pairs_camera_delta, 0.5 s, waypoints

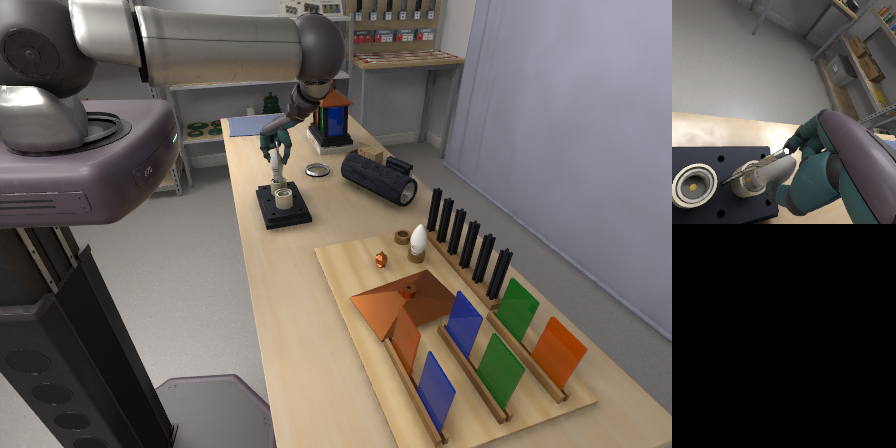R -168 -184 1043, -2 83 56, -97 -16 20, 17, tips 15 24 124, 15 67 125, 7 45 63, -10 43 56, -22 41 51. Base. Camera 578, 1 -83 -56

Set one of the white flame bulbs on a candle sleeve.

position x=+0 y=+13 z=+8 rotation rx=-0.1 ry=+0.0 rz=+0.0 grip=-15 thumb thumb_x=+1 thumb_y=+13 thumb_z=-3 index index_x=+2 index_y=-11 index_z=-3 middle middle_x=+0 middle_y=+0 middle_z=+0 ring ring_x=+0 ring_y=+0 ring_z=+0 little little_x=+1 little_y=-1 little_z=+1 | base forward=-1 left=+0 turn_left=+0.0
